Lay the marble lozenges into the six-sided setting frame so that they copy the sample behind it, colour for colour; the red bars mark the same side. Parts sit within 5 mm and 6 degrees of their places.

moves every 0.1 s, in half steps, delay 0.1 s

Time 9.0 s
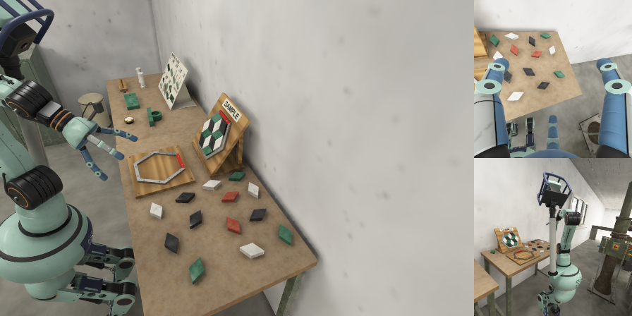C539 R418626394576564490477512403142t500418647i571541647m429541647e290592432

hold
B500499500
B501495502
B503490504
B504485505
B505481507
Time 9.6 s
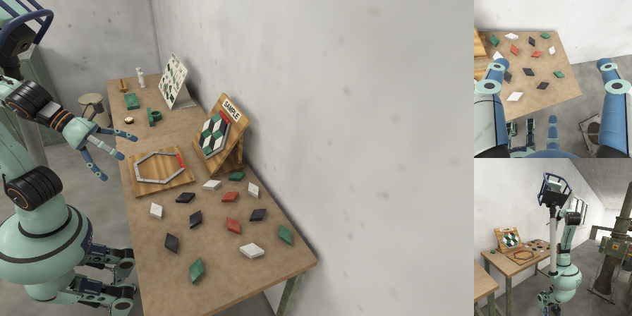C539 R420626392576564490478512403142t500418647i571541647m429541647e291592428

B506477509
B507474510
B508470511
B508468512
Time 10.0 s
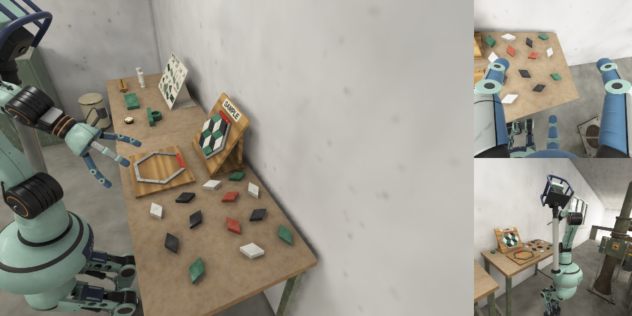C539 R426626385577564492480511403142t500418647i571541647m429541647e297592416

B509466513
B509464513
B510463513
B510463514
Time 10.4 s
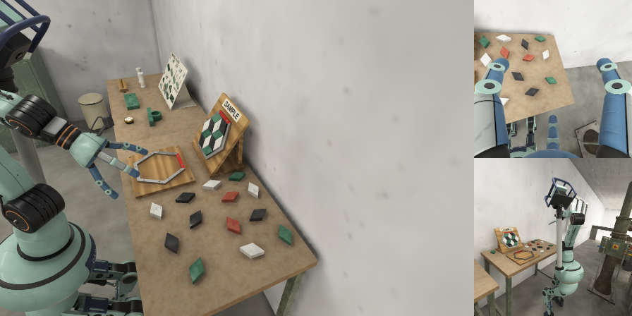C539 R433626376577564495484511402142t500418647i571541647m429541647e302592405

B509464514
B509465513
B509467512
B508469512
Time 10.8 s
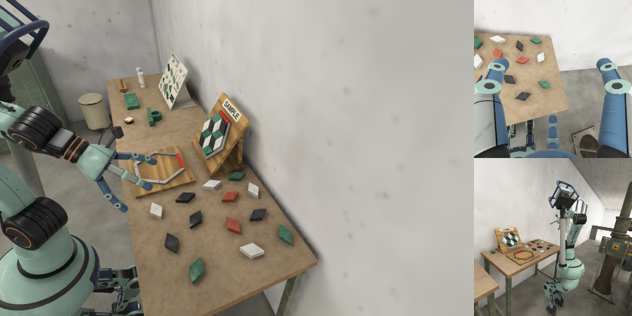C539 R443626366577564498488512401142t500418647i571541647m429541647e311592389

B507471511
B507475509
B506479508
B504483507
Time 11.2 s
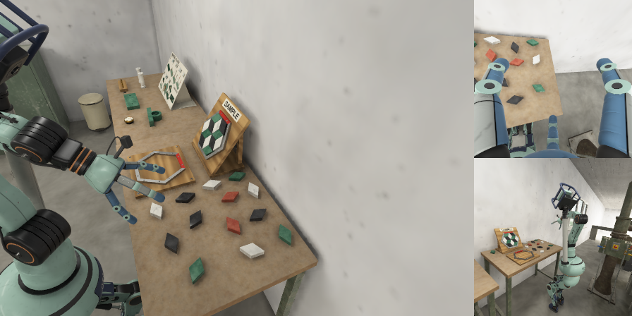C539 R452626356577564501491512401142t500418647i571541647m429541647e320592374

B503487505
B502492503
hold
hold
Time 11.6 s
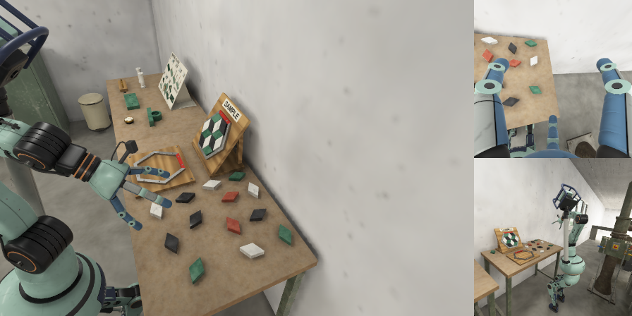C539 R455627354577564502493512401142t500418647i571541647m429541647e322592371

hold
hold
hold
hold
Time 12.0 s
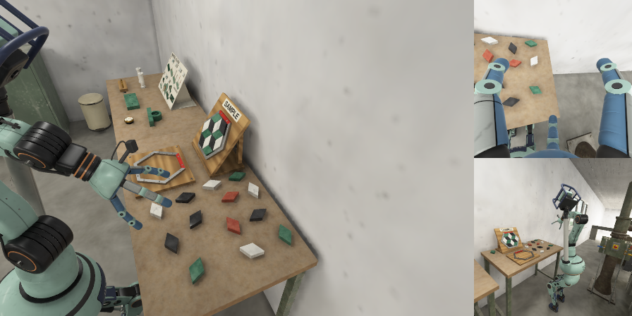C539 R455626354577564502493512401142t500418647i571541647m429541647e322592371

hold
R500504500
R500516500e501514502
R500532500e502530504
R498544501e502540504
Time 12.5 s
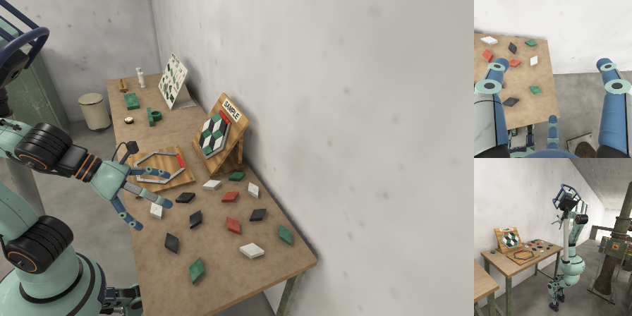C539 R455629354577564502493512401142t500418647i571541647m429541647e322595371

R500550500e502540504
R502548499e502540505
R502538499e502540510
R500526500e504542518
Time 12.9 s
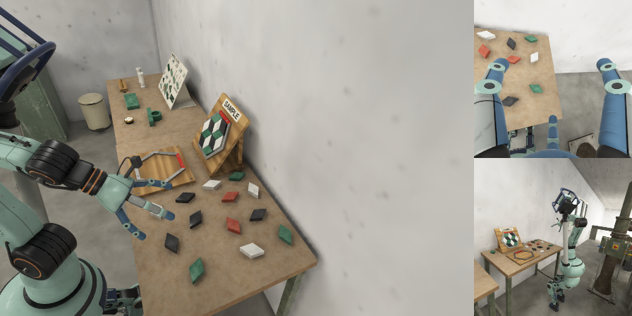C539 R455640354577564502493512401142t500418647i571541647m429541647e322604372

R498510501
hold
hold
hold
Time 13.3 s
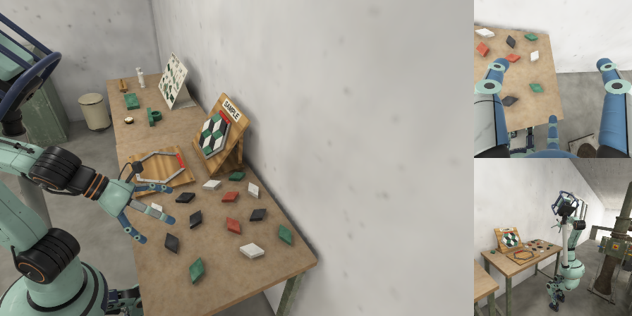C539 R455642354577564502493512401142t500418647i571541647m429541647e322607374

hold
R509506505t500508500i493496500m507496500
R522514510t500512500i490494500m510494500
R546528521501496506500t500511500i490495500m510495500
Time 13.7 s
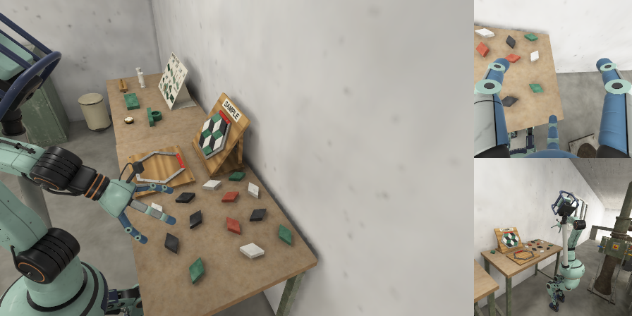C539 R456643355577564502493512401138t500423647i566538647m434538647e323606370

R567540532499490513500t500508499i491495499m509495499
R583550540498486516500t500506500i491495500m509495500
R591554543501486517500t500505500i491494500m509494500
R593556546502484519500t500506500i490494500m510494500
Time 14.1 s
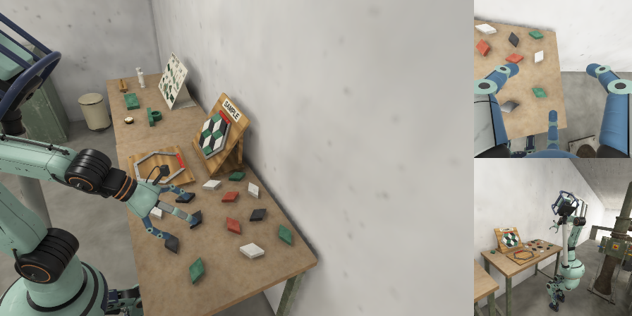C539 R471652362570572507499511401112t500434647i554532647m446532647e345596360

R592556545502482519500t500507500i490494500m510494500
R594556544502482519500t500508500i490494500m510494500
R594556544504482518500t500508500i491495500m509495500
R595556546505482517500t500508500i496498500m504498500
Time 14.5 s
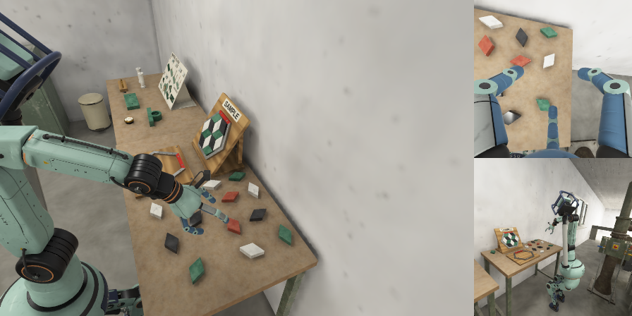C539 R491664372556581515510512401087t500443647i543524647m457524647e375593359

R594556544505482517500t500508500i497498500m503498500
R594556544505482515500t500508500
R594556544506480515500t500501500i495497499m505497499
R594554544506480515500t500505499i489494498m511494498
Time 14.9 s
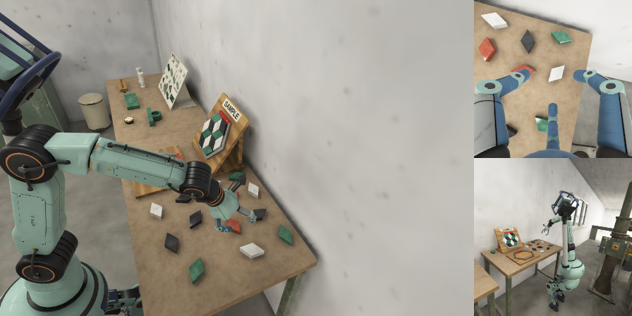C539 R509676381544587523519517403076t500452647i539522647m461522647e398598361

R595554541506482515500i496498499m504498499
R590554541508482514500t500503500i503502501m497502501
R585552539510482513500
R576548534509484511500
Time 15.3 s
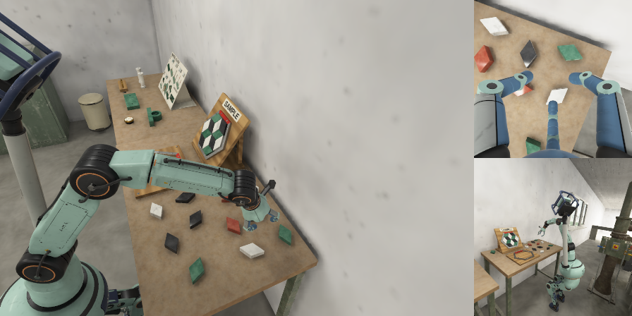C539 R531689391526590534531525408067t500456646i535520646m465520646e432620363

R568548529507486510500i502501500m498501500
R553544525508488508500
R539542518507490506500
R525534511506494504500
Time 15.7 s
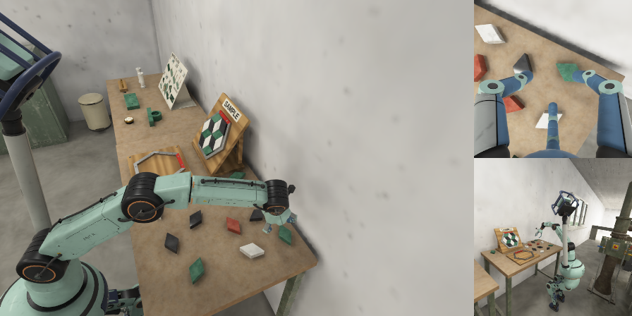C539 R544699398515590541538532413072t500456647i538522647m462522647e449641364

R516530506503496503500
R507520501503496501500
R503510501
hold
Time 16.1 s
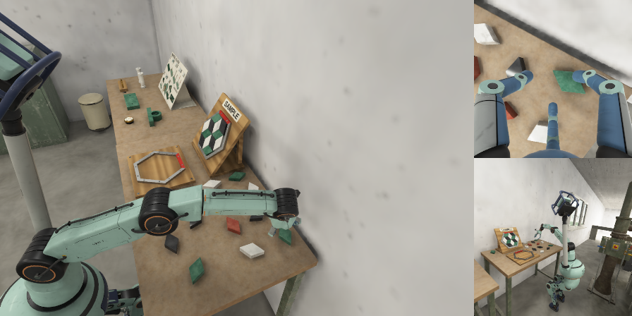C539 R547705399512589543541535416072t500456647i538522647m462522647e452648363

R500502500
hold
hold
Rt500510500i509505500m507496500
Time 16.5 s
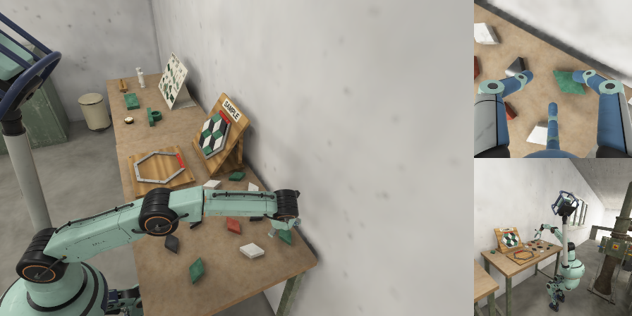C539 R547705399512589543541535416072t500456647i538522647m462522647e452648363

Rt500505503m504498502
Rt500505503i510506500m504498502
Rt500506502i509505500m504498502
Rt500510500i507504500m505497501
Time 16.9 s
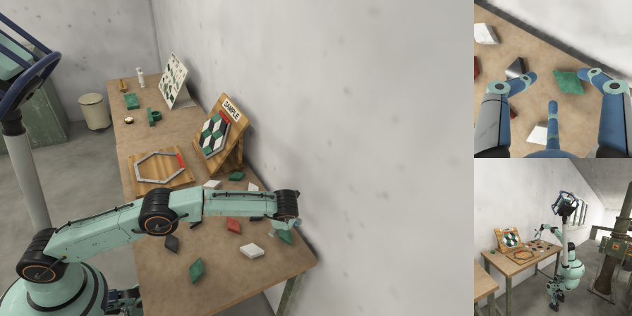C539 R547705399512589543541535416071t500462649i546527647m466520648e452648363

Rt500511499m506497500
Rt500511499m506496500
Rt500511498m507496499
Rt500510498m507496499
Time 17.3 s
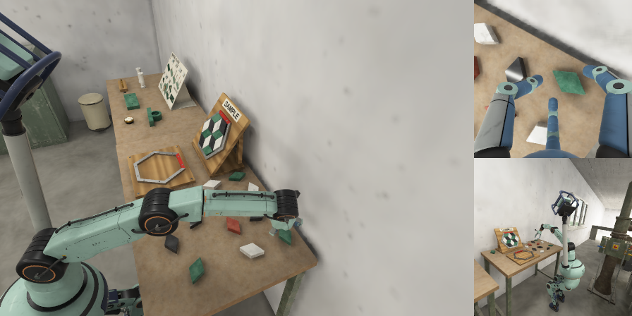C539 R547705399512589543541535416063t500474649i553530647m472516649e452648363

Rm507496499
Rm506496499
Rm506496499
R500504500m506496499
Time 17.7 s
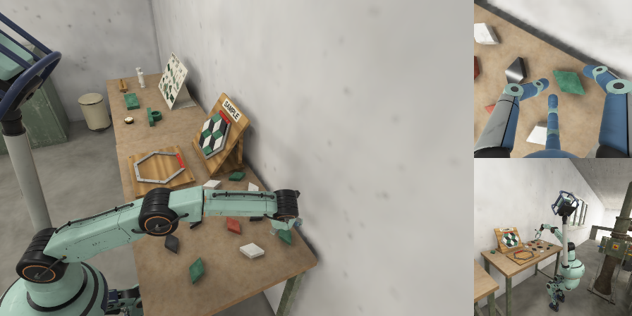C539 R547705399512589543541535416050t500484647i553530647m481511648e452648363

R498526496501504502500
R498550495501508502500
R498550495500508500500
R499538498m501500500
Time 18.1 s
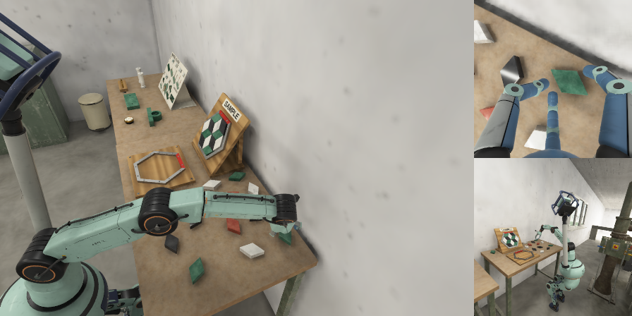C539 R546711398513589543538536415046t500484647i553530647m486508647e452648363

R500528500
R500522500
R500516500
R500510500
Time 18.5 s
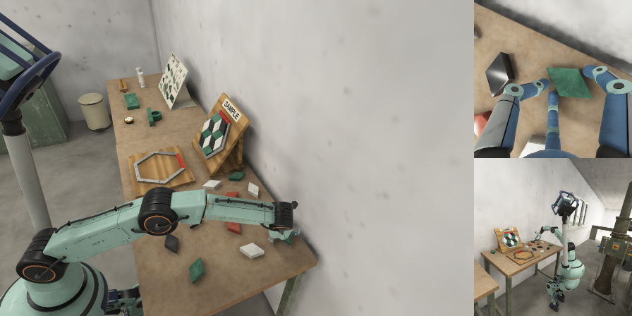C539 R546718398514589543536536414046t500484647i553530647m487508647e452648363

hold
Rm499501500
Rm498502501
Rm497502501
Rt500506500i492496500m498502501
Rm504498500
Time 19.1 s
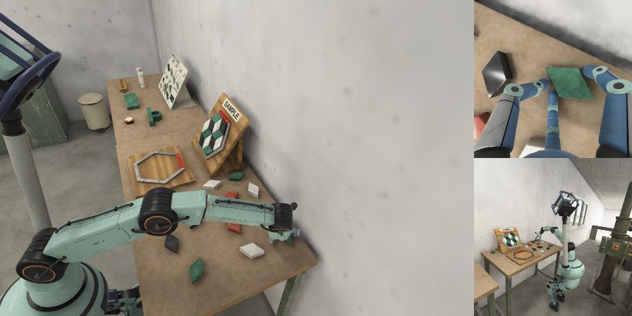C539 R546719398514589543536536414045t500484647i553530647m487507646e452648364

Ri493496500
Ri493496500m504498500
Rt500502500i492495500m504498500
Rt500503499i490494500m505498500
hold
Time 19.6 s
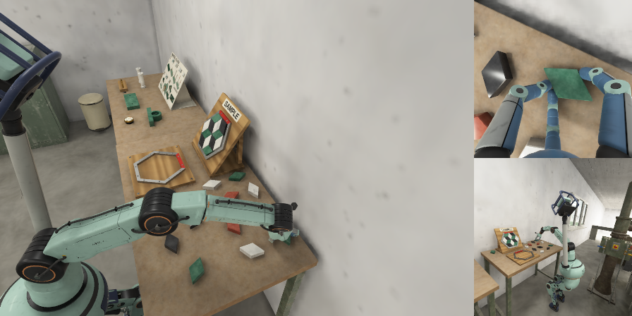C539 R546719398514589543536536414035t500489647i547527647m490505647e452648364

Rt500503498m506499499
Rt500504498m506500498
Rt500503498i491494500m504503498
hold
hold
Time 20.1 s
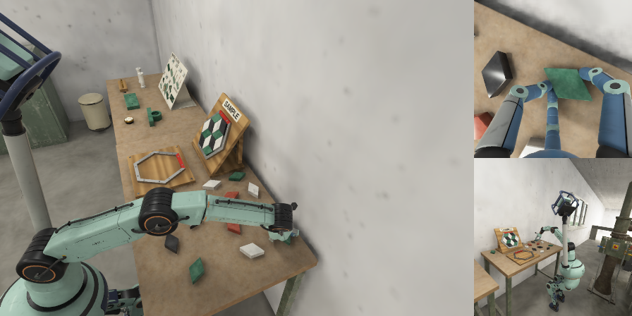C539 R546719398514589543536536414033t500491646i547527647m492505647e452648364

hold
R500486500
R496466502
R483442510498496496500
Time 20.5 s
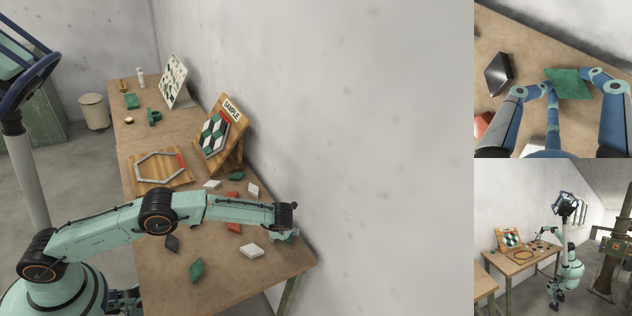C539 R546717398514589543536536414033t500491646i547527647m492505647e452648364

R462430523497492493500
R435442540497490493500
R413464550497490493500
R401482557495490493500
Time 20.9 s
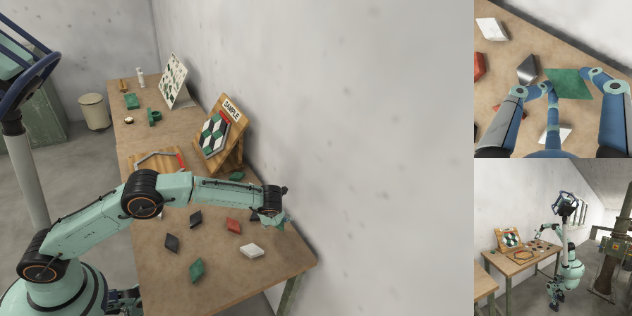C539 R533704406516589542544532416033t500491646i547527647m492505647e439628367

R395492560496490495500
R393498560496488495500
R393498560496488495500
R393498560497488497500
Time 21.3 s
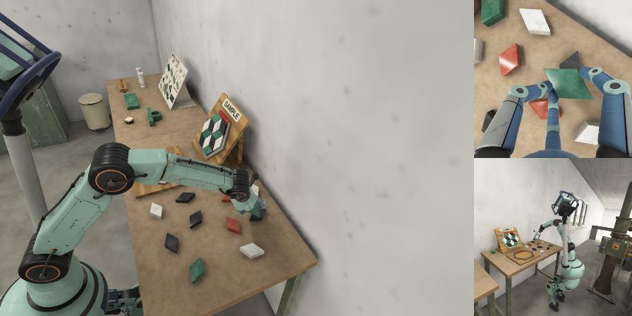C539 R510703419517590540552527419033t500491646i547527647m492505647e422613371

R396498561497488499500
R394498562497488499500
R394498562497488499500
R398498565498488501500
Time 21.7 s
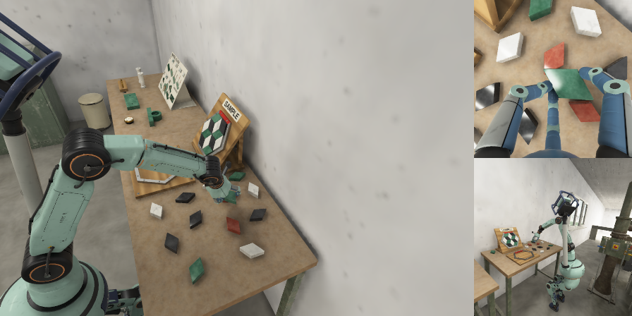C539 R489703431516590540558524422033t500491646i547527647m492505647e412607372

R401500568498486501500
R403500572499486503500
R405498577499488503500
R411498581500486504500
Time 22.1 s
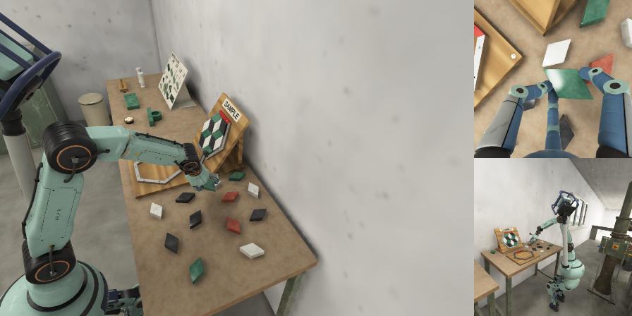C539 R467703447512591540565523428033t500491646i547527647m492505647e403603374

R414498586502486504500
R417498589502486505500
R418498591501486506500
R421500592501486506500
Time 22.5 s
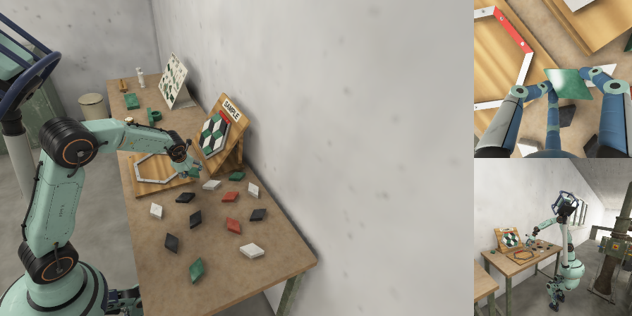C539 R446703468504591540573525436033t500491646i547527647m492505647e400604381

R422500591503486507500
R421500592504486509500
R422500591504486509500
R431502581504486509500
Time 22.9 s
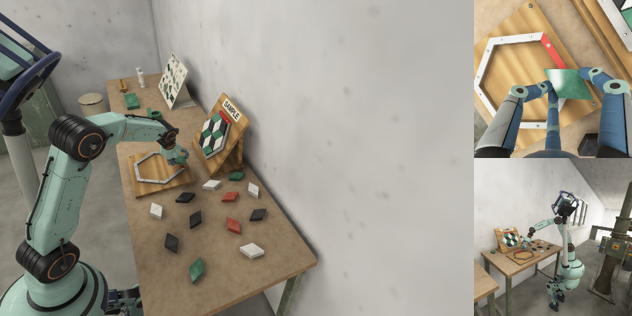C539 R428703489495591541577530444032t500491646i547527647m491505647e399608392

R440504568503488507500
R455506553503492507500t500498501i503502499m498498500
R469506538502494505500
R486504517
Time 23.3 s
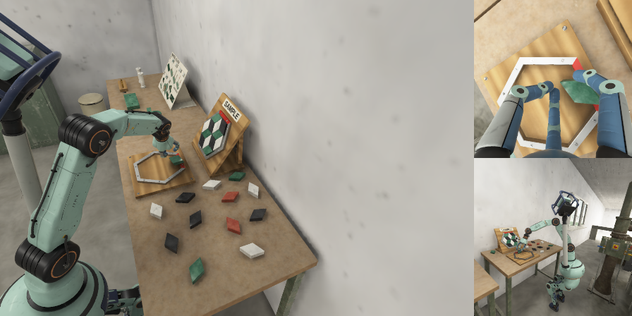C539 R419704500488590542579534449026t500492646i540523647m493506646e399611398

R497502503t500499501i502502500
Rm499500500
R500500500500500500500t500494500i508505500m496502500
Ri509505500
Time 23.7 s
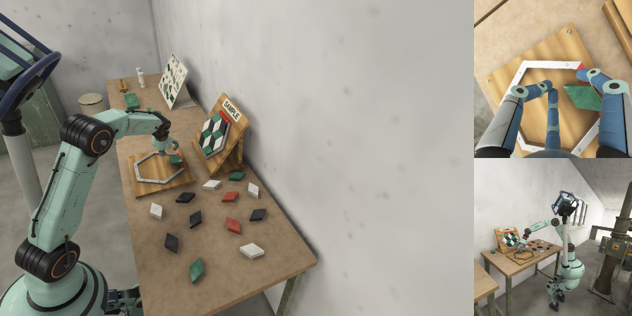C539 R417704501487590542580535450031t500490647i544525647m492505646e399612400

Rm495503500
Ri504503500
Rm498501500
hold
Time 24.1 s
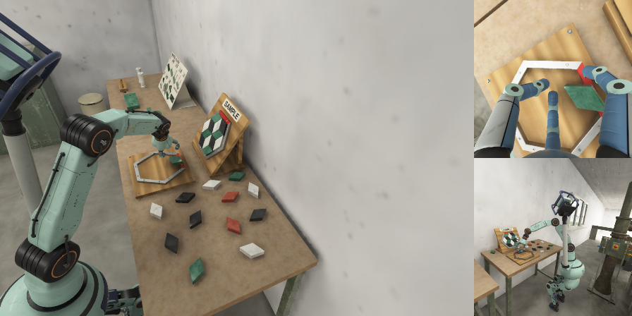C539 R417704501487590542580535450045t500485646i553531647m487508646e399612400

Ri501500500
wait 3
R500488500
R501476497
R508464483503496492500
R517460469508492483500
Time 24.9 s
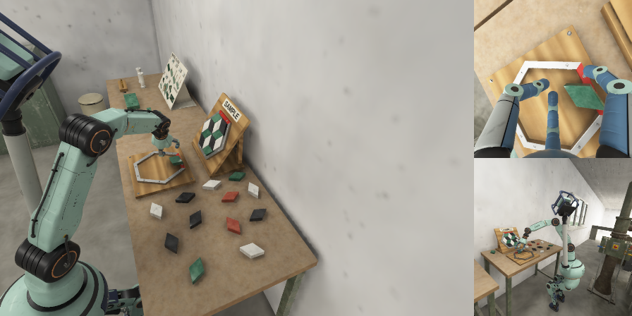C539 R418701500488590542580534451045t500485646i553531647m487508646e398610397

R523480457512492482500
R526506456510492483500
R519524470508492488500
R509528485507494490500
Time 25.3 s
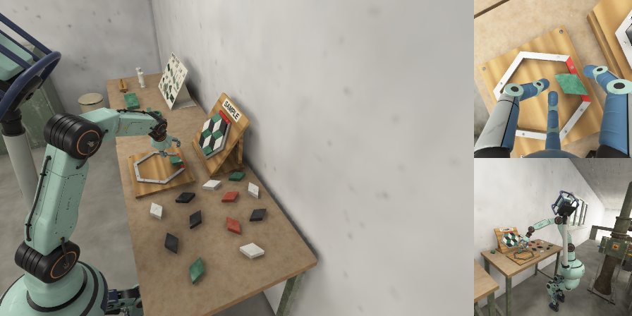C539 R423698492497587549587527458046t500485646i553531647m487508646e396605389

R502520495
R499510498
R500504500502500499500
hold
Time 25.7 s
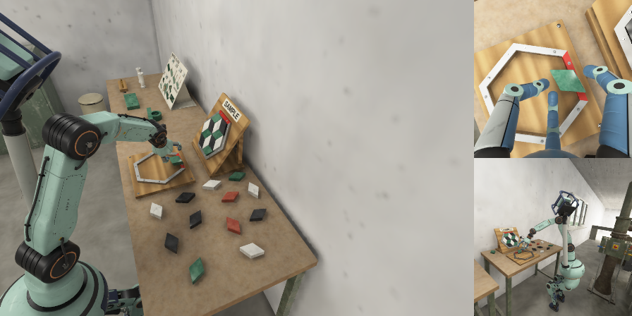C539 R423702491498586551589525461046t500485646i553531647m487508646e397605389

hold
hold
hold
R500508500498498495500
R498516501497498488500
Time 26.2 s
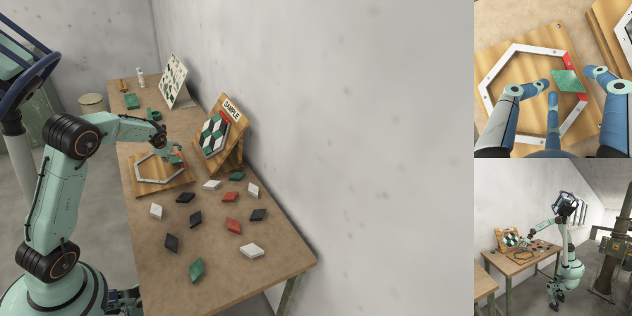C539 R424703491500586551589523461046t500485646i553531647m487508646e397605389

R496518500497498484500
R494518501498496481500
R496518500499496483500
R498520501499498487500
